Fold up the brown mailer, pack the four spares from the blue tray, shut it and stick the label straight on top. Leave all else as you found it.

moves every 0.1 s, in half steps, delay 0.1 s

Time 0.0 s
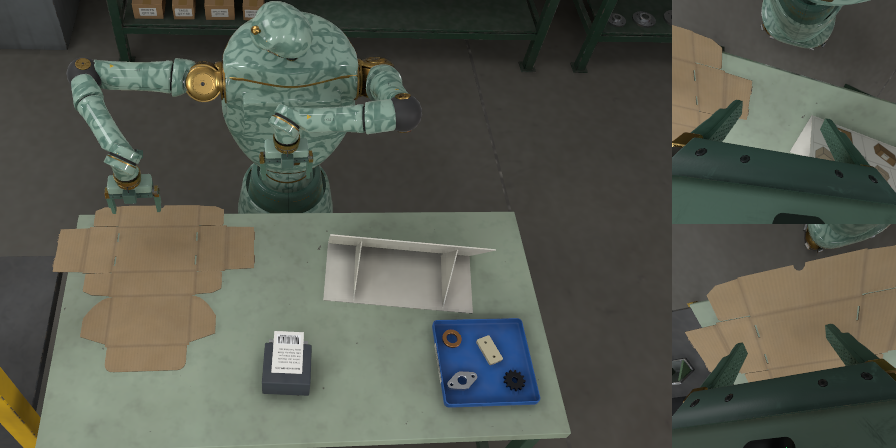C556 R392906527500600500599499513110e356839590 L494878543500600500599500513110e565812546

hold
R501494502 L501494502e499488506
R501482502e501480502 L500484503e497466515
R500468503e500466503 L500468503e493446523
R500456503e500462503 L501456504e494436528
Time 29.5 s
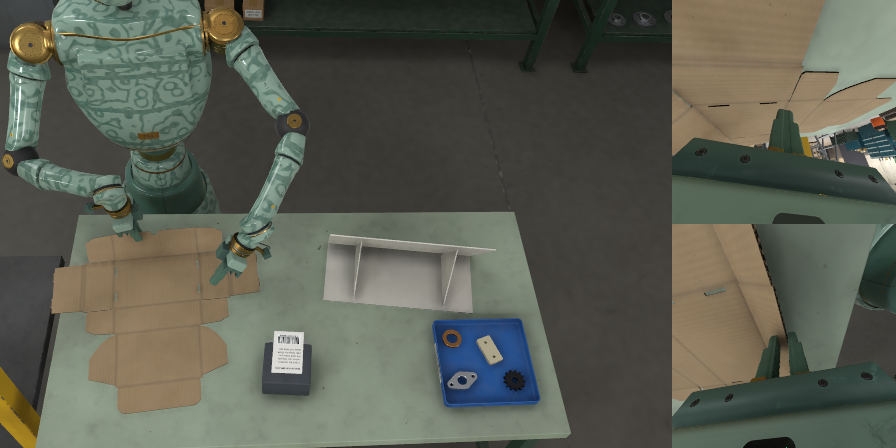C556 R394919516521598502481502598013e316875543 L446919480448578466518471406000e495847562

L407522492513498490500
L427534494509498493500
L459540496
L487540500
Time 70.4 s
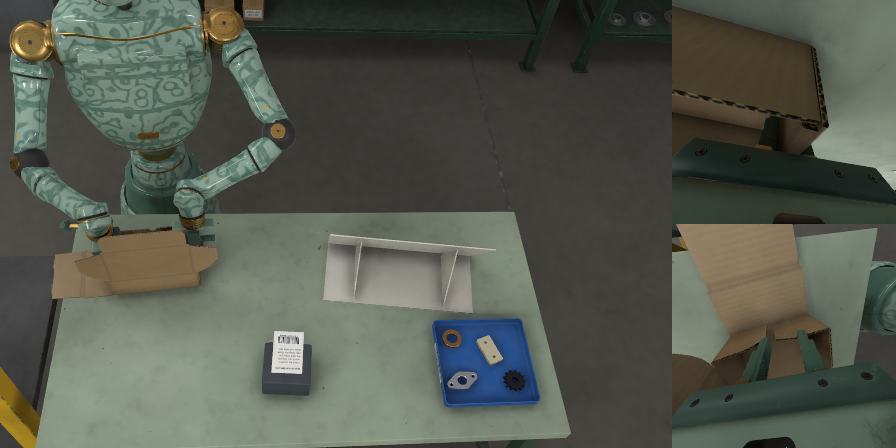C556 R379914498497599516482484597038e325870536 L436928501507591460598500518015e488851559

R497468502499500498497e476472479 L500494500497500500485
R479452509500506497500e446458474
R460446514502516493491e424458481
R453458511505532486500
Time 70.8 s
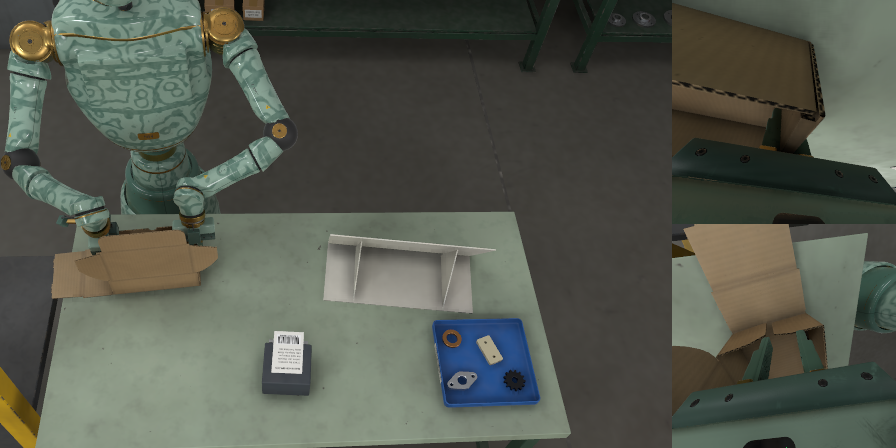C556 R377908498498599516484484597035e319865532 L436926500507591459598500518009e489851559

R457470506505546481493
R458476505507552479500 L500500500
R458476502507554479492
R459474499507554479500e437504539
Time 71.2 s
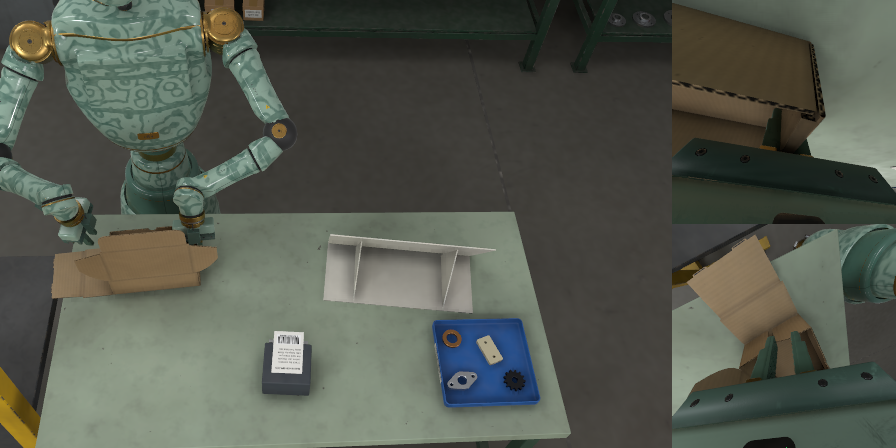C556 R367900500516597516512482598021e302862535 L436927500508591459598500518009e489851559

R459476499507552479496e442506543
R459484496507552479500
R459490494504552479500
R459500486504552479500
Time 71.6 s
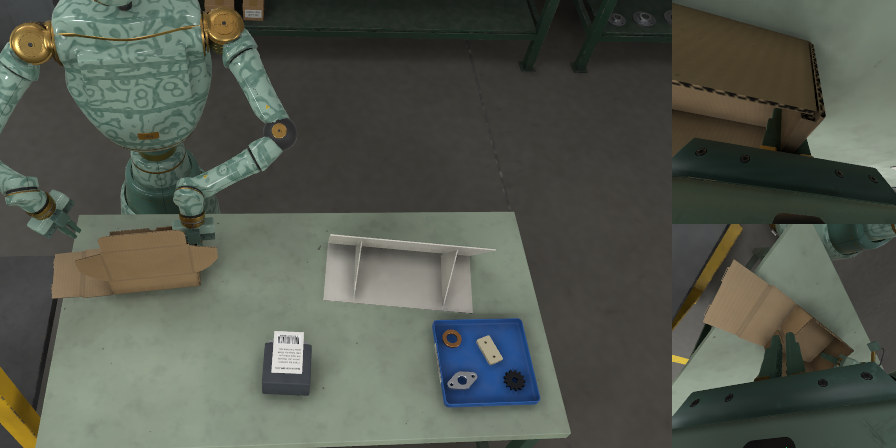C556 R358895499536593510546472584007e289863544 L436927500508591459598500518009e489851559

R460510481507552479493e466516554
R459522474507552479500e479522554
R457534468504552479500e486526557
R456546461504552479500e496530554
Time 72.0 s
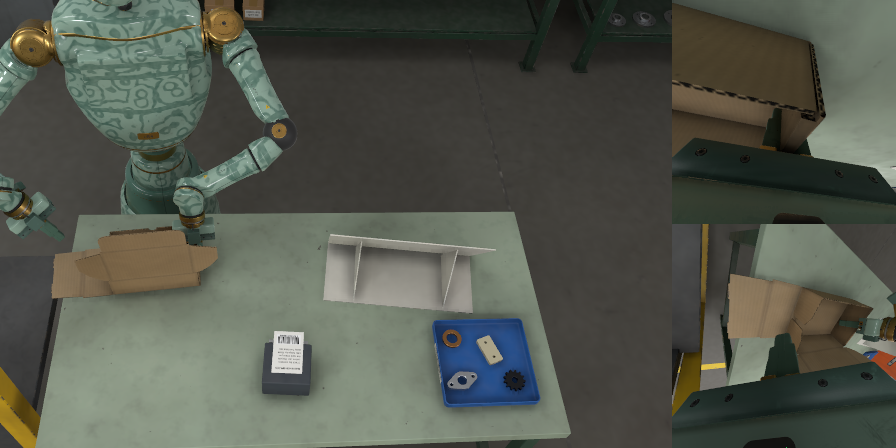C556 R349897495552586496570460559000e281866556 L436927500508591459598500518009e489851559

R458554456504552479500e509536547
R460566455505552481500e521540542
R464574460505546483500
R475580474501530489500
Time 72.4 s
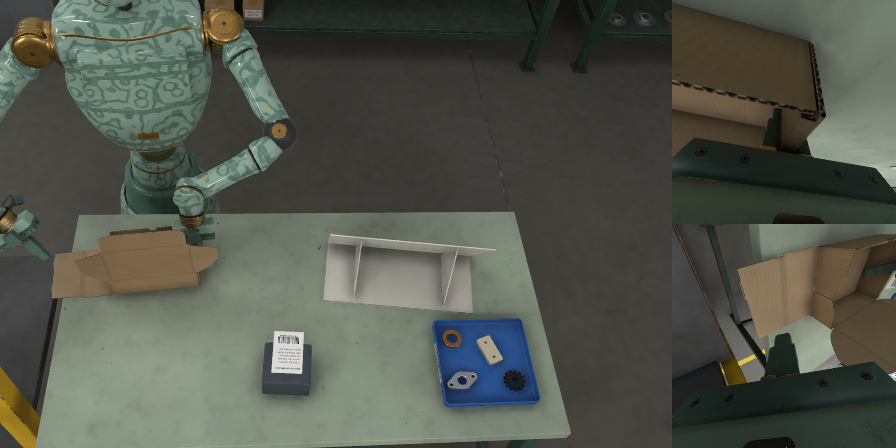C556 R340909486559577478580446527000e282873566 L436927500508591459598500518009e489851559

R489578489499514496500
R499552498
hold
hold
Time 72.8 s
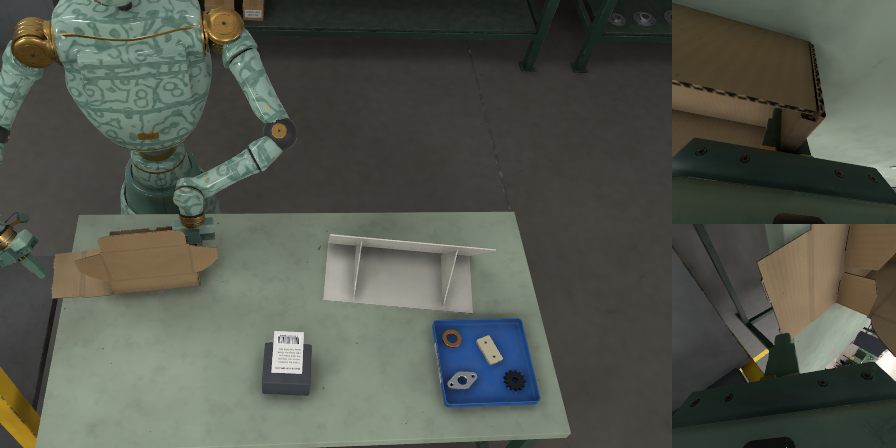C556 R336924482560574470580442514000e288878569 L436927500508591459598500518009e489851559

hold
hold
hold
R502500503
hold
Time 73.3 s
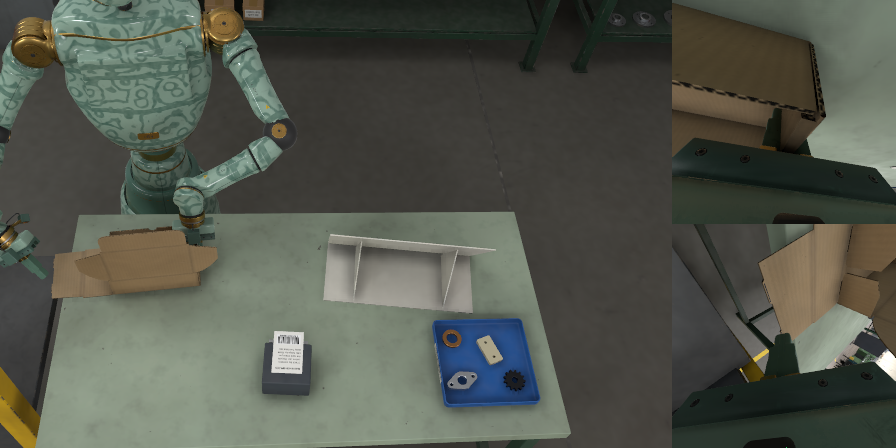C556 R336924482559575470580442515000e288878569 L436927500508591459598500518009e489851559

hold
hold
R493508501 L500498500498500504500
R489518499 L503498500497500510500
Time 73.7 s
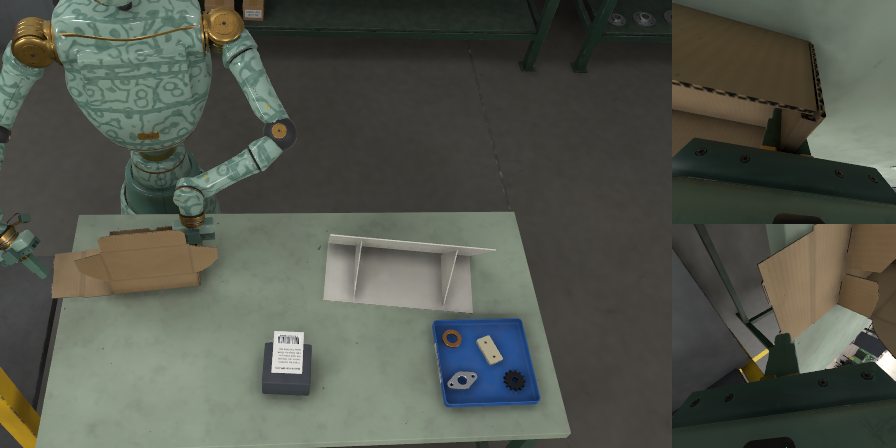C556 R336925483559575470580442515000e288878570 L436927500507591459598500518009e489851559

R493520498 L503496500497500512500
R503516500 L503496500497500512500
R523506510 L500498500497500510500
R540496515 L500498500
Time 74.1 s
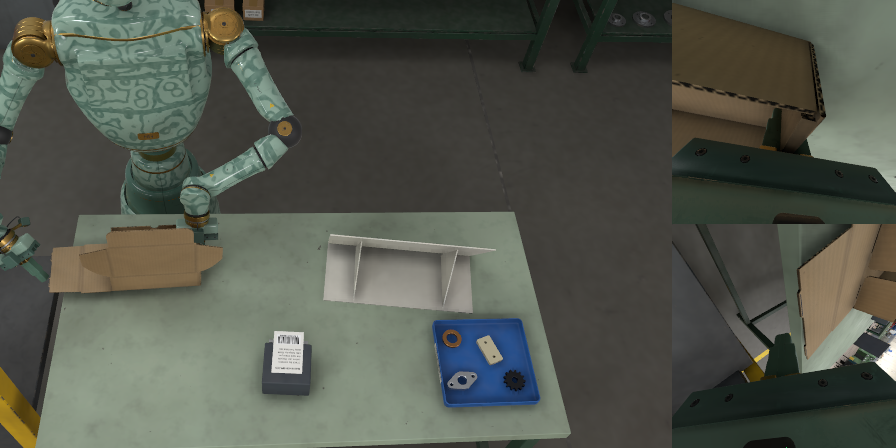C556 R336928483559575470580442515000e289879569 L437926500500590457598509518009e492851561

R538476513e507508509 L500498500499500498500
R530454509 L500500500501500494500
R535428508 L496500501502500493500e489494489
R545410508500500500530 L496500501501500492500e487494487
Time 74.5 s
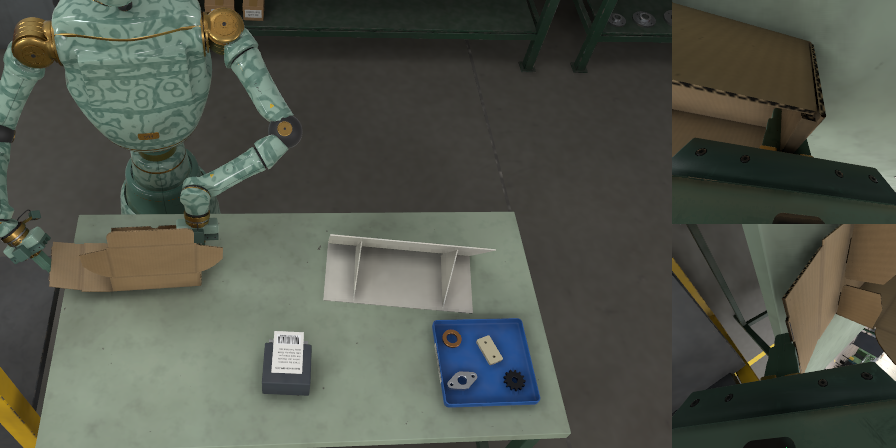C556 R344921485559575470580442515000e290880571 L437926500502590457598507518009e492851561

R553420509 L498500501501500492500
R560438512500500500540 L501502502503500490500
R567458514500500503540 L500500500
R572470514500500503540e534512478 L500500500499500496500
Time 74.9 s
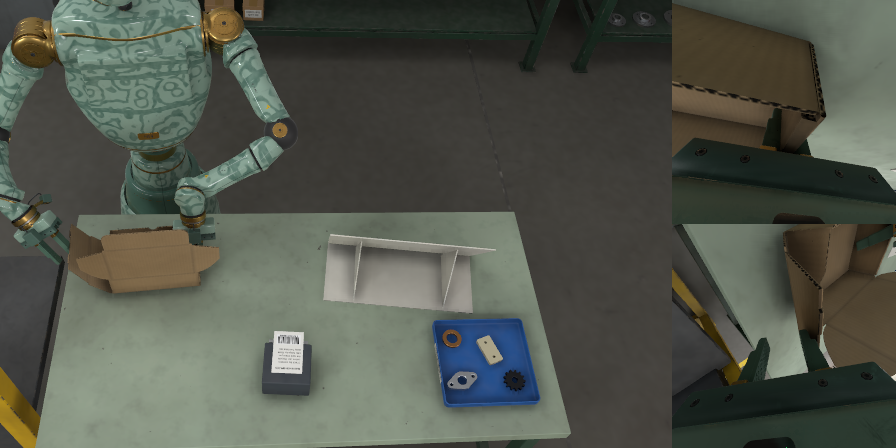C556 R355906487558575469581443514057e289878567 L436927500507591458598501518009e489850559

R571490513499500506532e545518483
R571508513499500508522
R564520511497500512500
R557528511497500515496
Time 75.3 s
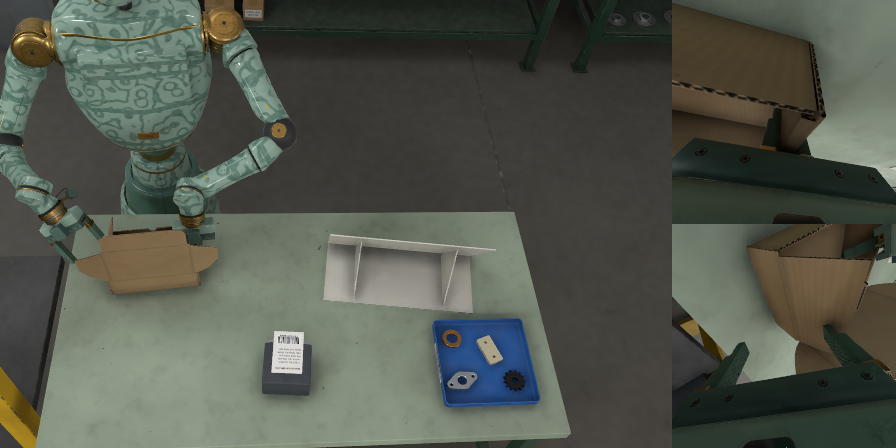C556 R371905490554578468584448515104e298881563 L436927500508591459598500518009e489850558

R551534511496500521500
R546540510495498527483
R533538507495498529500
R519538505496500531480
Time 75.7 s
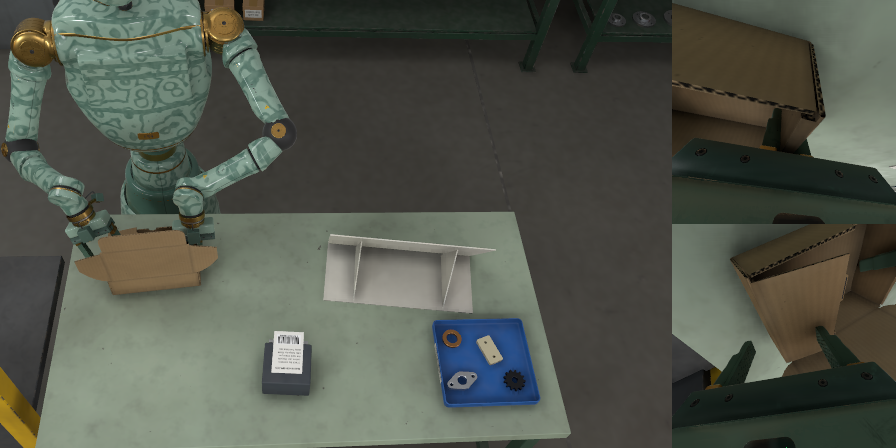C556 R382912492540585466592463517085e308884560 L436927500508591459598500518009e489850558

R512536503495500529500
R503534500494500528483
R493532501495500527500
R487532500495500527490
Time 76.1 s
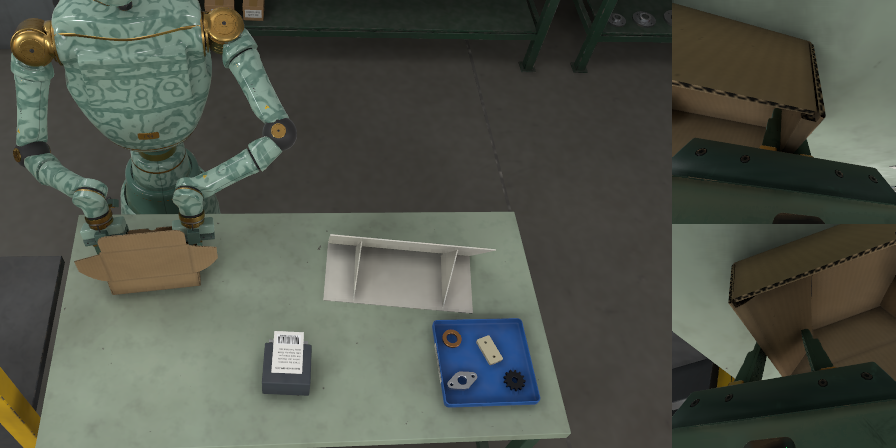C556 R384919492521590462597484518048e316885558 L436927500508591459598500518009e488850558

R486528498497500522487
R488522497498500517491
R485518494497500510500
R487514493497500502500
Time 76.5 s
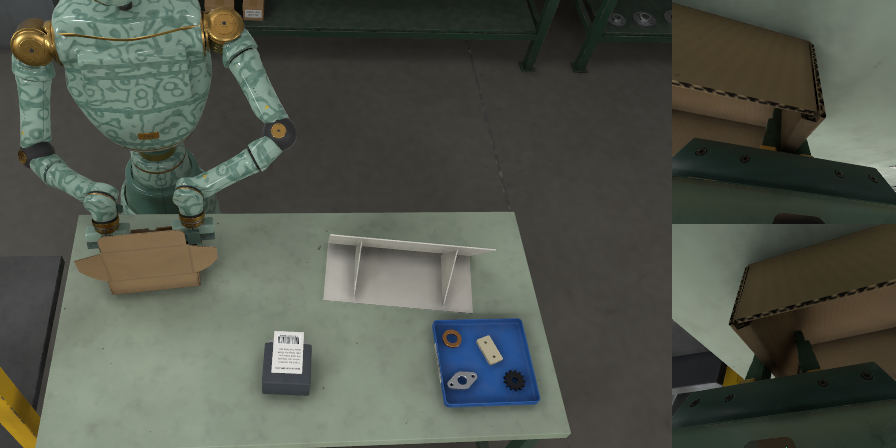C556 R382925492508591460598499518030e320885557 L436927500508591459598500518009e488851558

R485512494
hold
hold
R489510496498502504496
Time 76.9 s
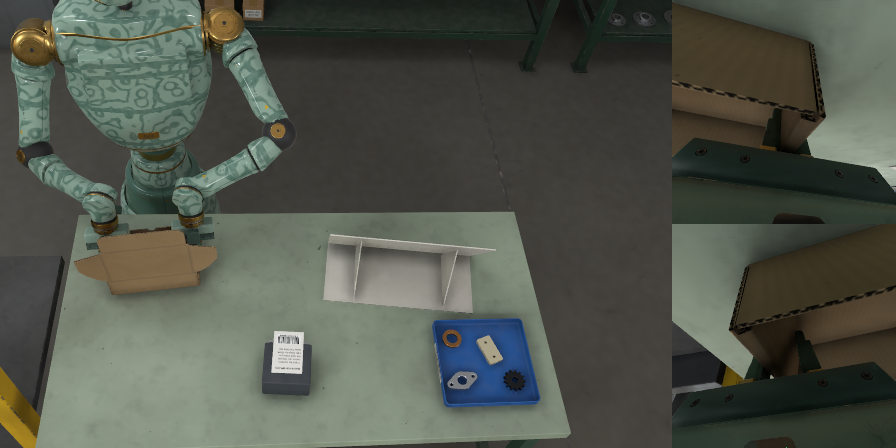C556 R381925491510591459598498518031e319885557 L436927501508591458598500519009e488851558

hold
hold
hold
R489508496501500504471
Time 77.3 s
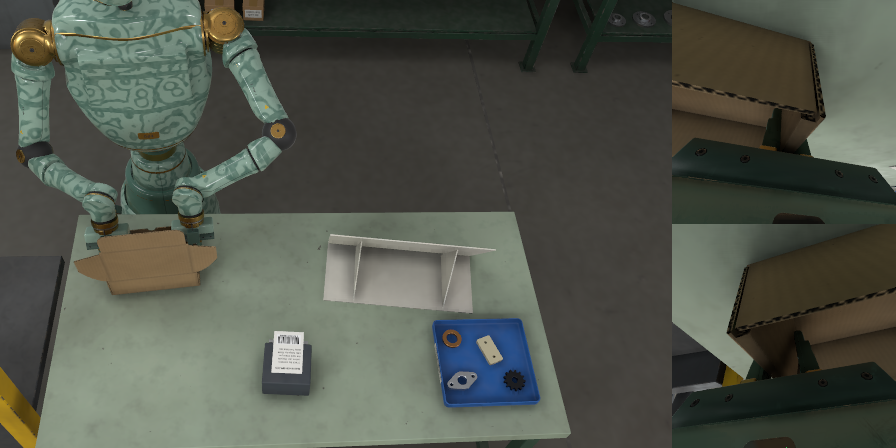C556 R381925491510590458598498518029e318885558 L436927501508591458598500519009e488851558

hold
hold
hold
R493510498501502507490
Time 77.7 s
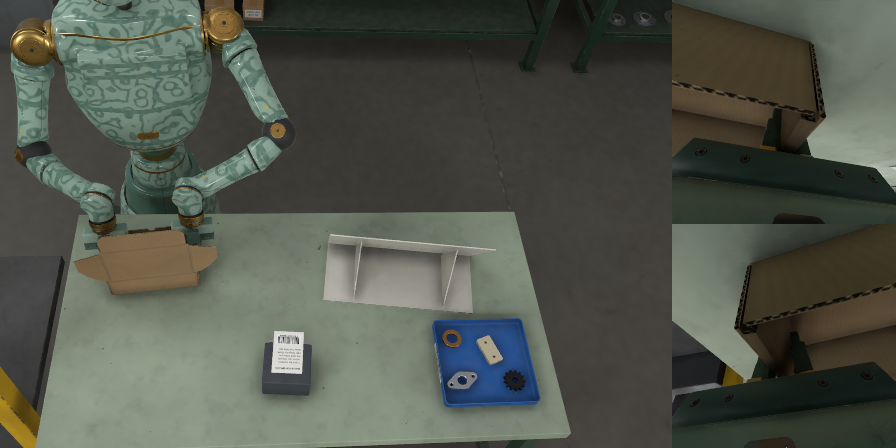C556 R380925491511590459598496518019e318885558 L436927501508591458598500519009e488851558

R493516498
R497522500
R499526498499500506495
R499528498501500504494
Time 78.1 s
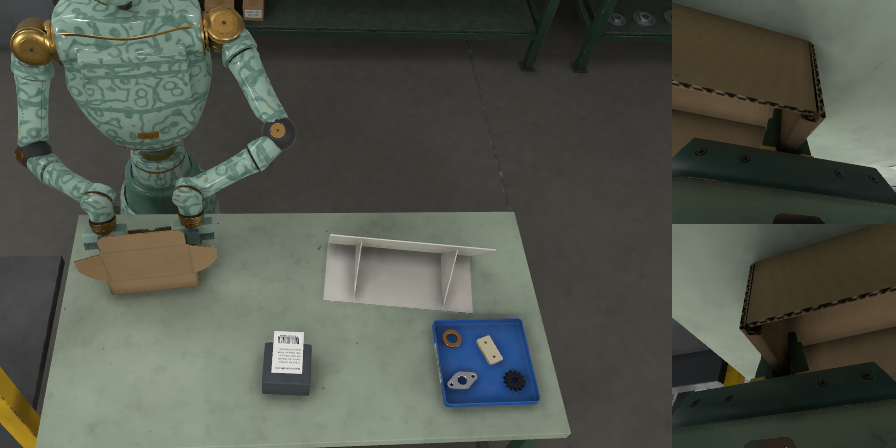C556 R380925491509590458598498518013e318885558 L436927500508591458598500519009e488851558

R500526500
hold
hold
hold
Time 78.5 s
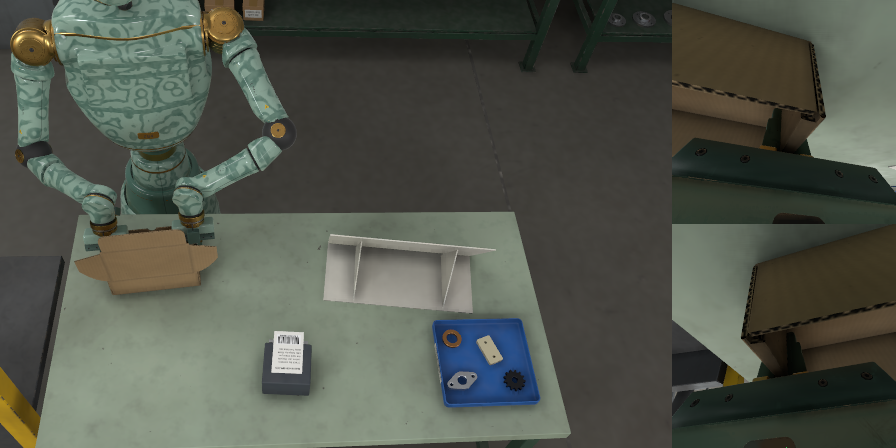C556 R380926491508590458598500519009e318885558 L436927501508591458598500519009e488851558

hold
R500524500 L500500500500502500510
R500530500 L500500500500502500507
R500530500
R498528501502502499505 L500500497
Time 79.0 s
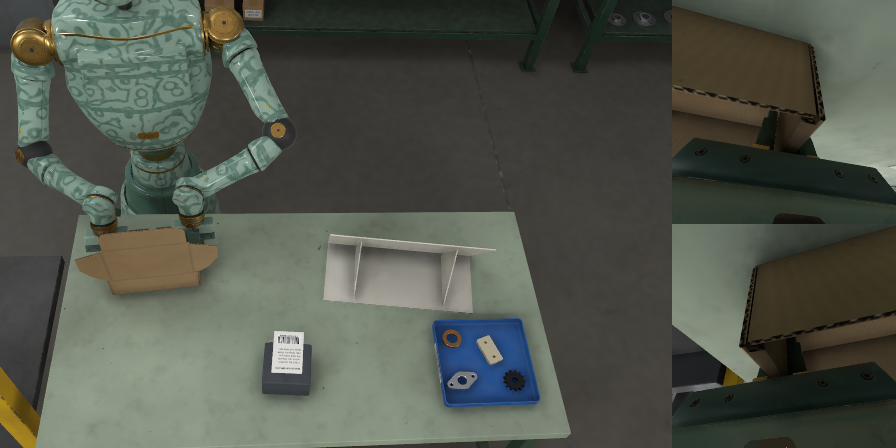C556 R380928491508590458598500519010e318885558 L436927501508591458598499518016e488851558

hold
R500528500500502500500
R499524498
hold
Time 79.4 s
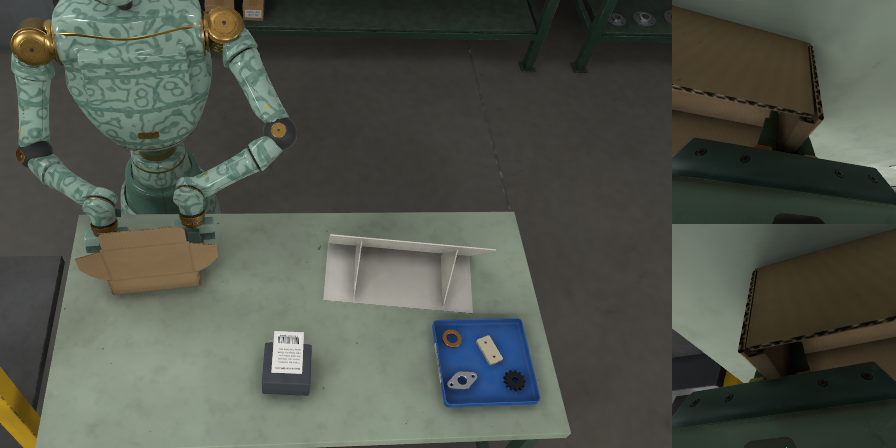C556 R380929491508591460598500519015e318885558 L436927501508591458598500518016e489851558

hold
R498520497
R498512497
R498504497
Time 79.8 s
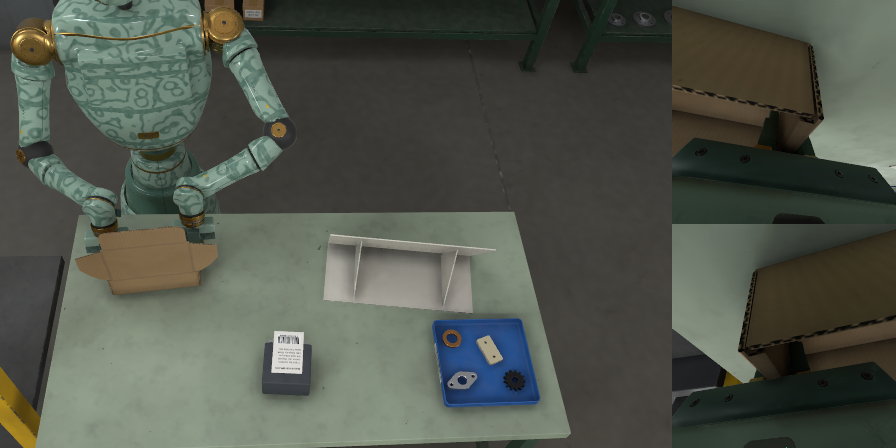C556 R380929491508592461598500519015e319885557 L436927501508591458598500518016e489851558

hold
hold
hold
hold
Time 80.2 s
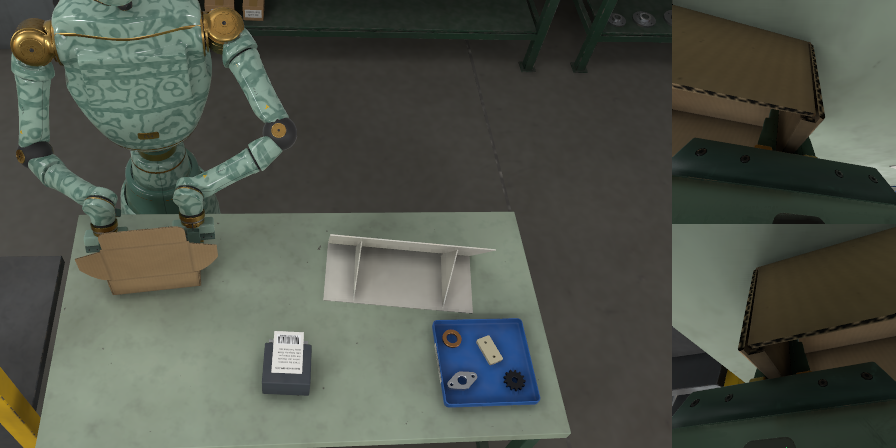C556 R380928491508591459598500518015e318885558 L436926501508591458598500518016e489851558

hold
R500506500
L500502500
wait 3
R500498497499500498519 L500500500500500500484
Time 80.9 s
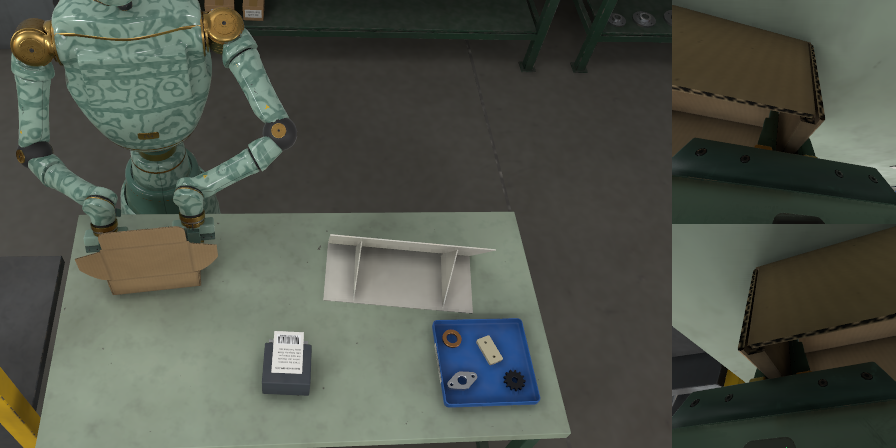C556 R380928491508591459598500518015e318885558 L436927501508591458598500518016e489851558

R501484494
R498456504
R498426520
R496404534498498501500
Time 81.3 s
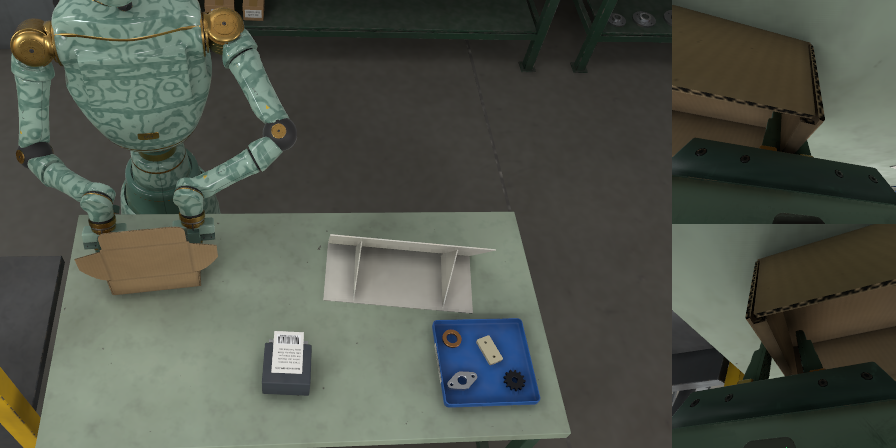C556 R379922491508591459598499518034e318885558 L436927500508591458598499518009e489851558

R494394535500496503500 L500494500
R485398532500486503500e516502500 L506468495
R477416529499470506504 L518440484
R468442520500454510500 L543436461498502501500
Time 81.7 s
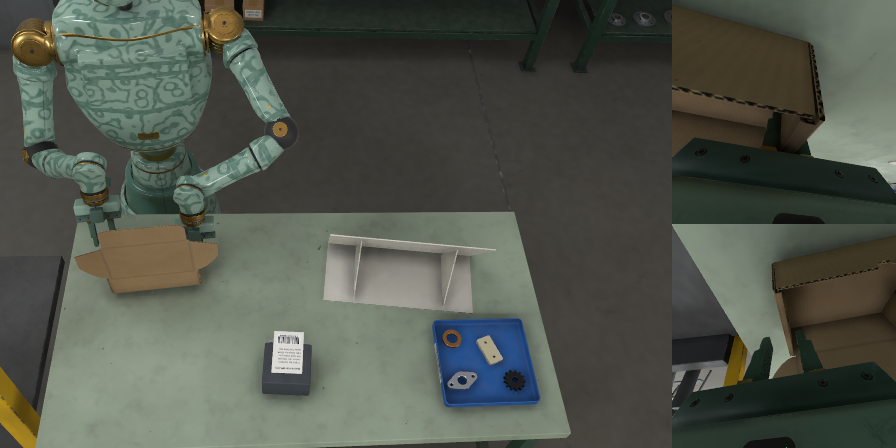C556 R377900498511590459597501526034e321887560 L437922499508590458598499518009e489849558

R463466511501446512503 L567446440
R461478508501440512500 L581452429500504500500
R459480509501436512503 L584452426500504500500
R457480511500434510500 L580452427498504501500
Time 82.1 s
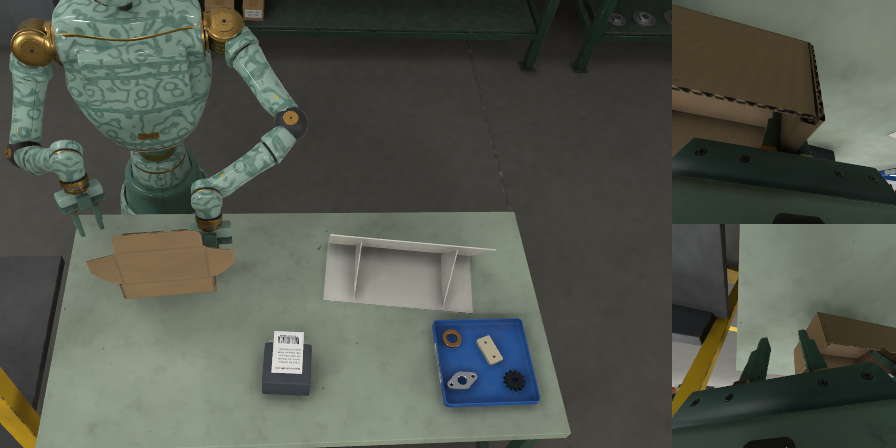C556 R369893501519592465578508563043e312884557 L452911486507591458599499515009e496841559

R456480512500434510500e443474492 L583452427
R456482512501436512500e451474493 L581452429498502501500
R457482511501438512505e454470490 L580454430500504500500
R456480509501436512500e454468490 L573456435499504498500
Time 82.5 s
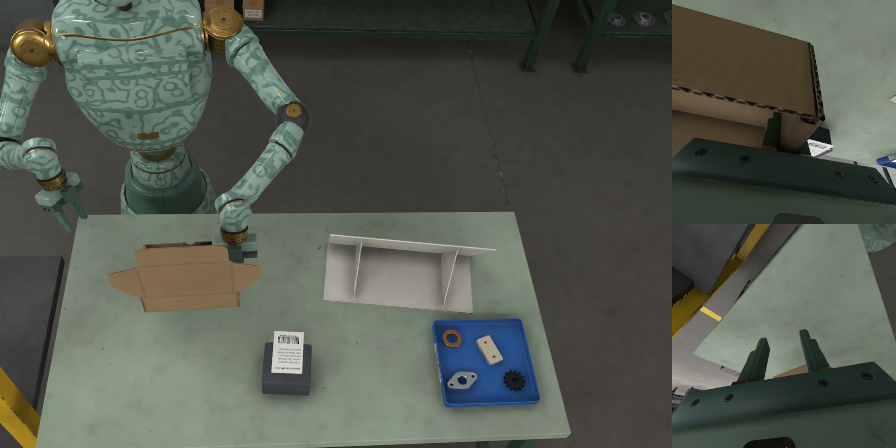C556 R359889503526594476538513592048e299878555 L470900470505591458599500513009e497835558

R455482510500438510500e459470489 L561464448
R457482511500440510500e453462489 L534478468497502500500
R462484510500446510500e452456487 L511494491
R475490507501466507500
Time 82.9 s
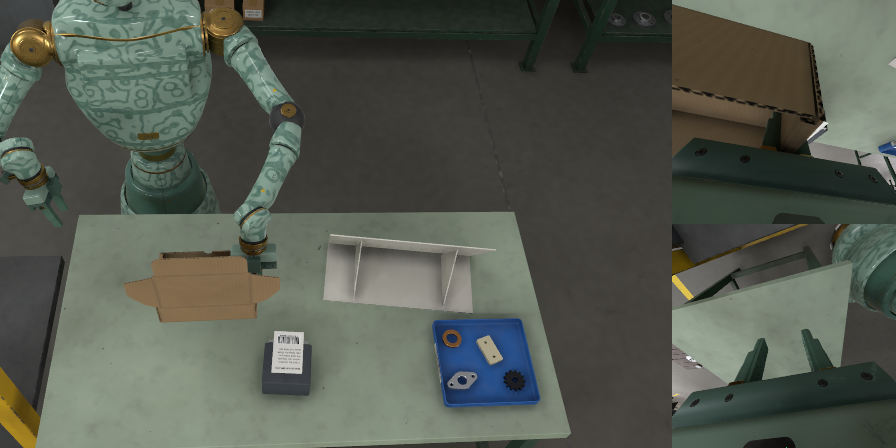C556 R350885505527596489491514599048e289871553 L481894461504590458599500510009e493832554

R492498503500490503503
hold
R501498502
L498498501
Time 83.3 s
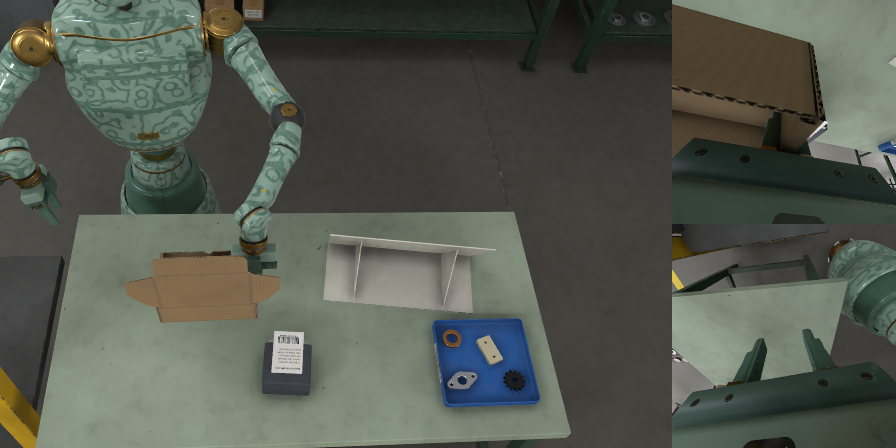C556 R348885505526596491482514597051e286867552 L481894461505590457599500510009e494832554

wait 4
R498500501
L498496501
R498500501
hold
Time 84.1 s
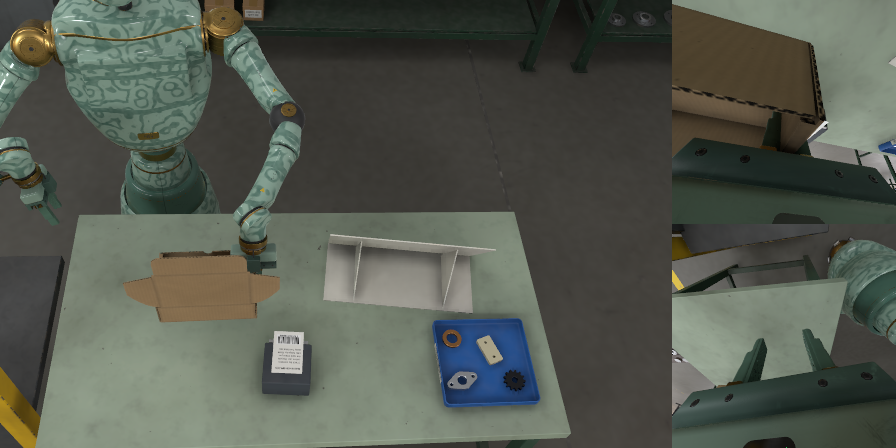C556 R348885506526596491482514597051e286867552 L480894461505590457599500510009e493832554

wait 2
B500502499
B499506496
B498509493
B498513490
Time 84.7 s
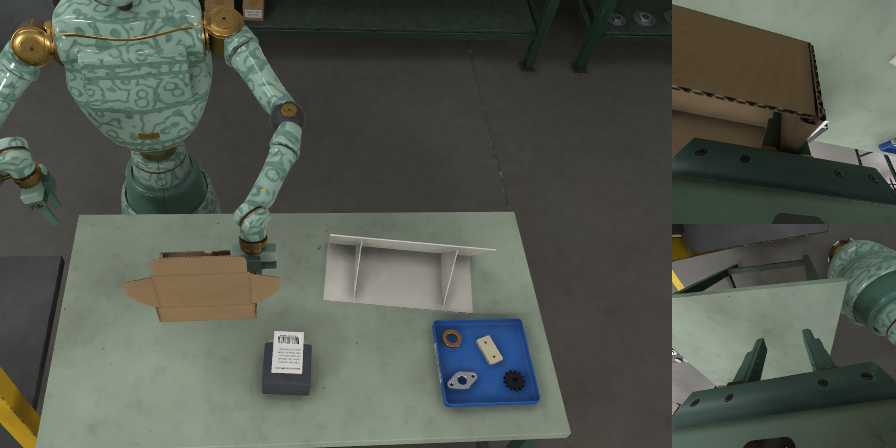C556 R348885506526596491483514597051e286867553 L480894461505590458600500510009e494832554

B498517488
B497521485
B496525482
B495529480
